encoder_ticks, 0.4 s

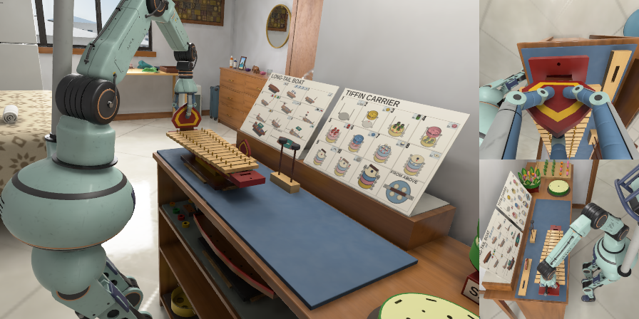R joints -43 32 88 -11 60 81, 392 347 175, 0 -12 -99, 85 -52 6, 15, tips 0 -17 145, 14 7 145, -12 5 147. Torso joints 289. Base. Camera -130 -968 501, 49 80 -34, 87 -50 7
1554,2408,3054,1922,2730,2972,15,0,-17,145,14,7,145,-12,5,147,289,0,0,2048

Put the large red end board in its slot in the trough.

1552,2411,3056,1919,2725,2949,0,0,-14,144,8,8,142,0,-2,141,289,0,0,2048
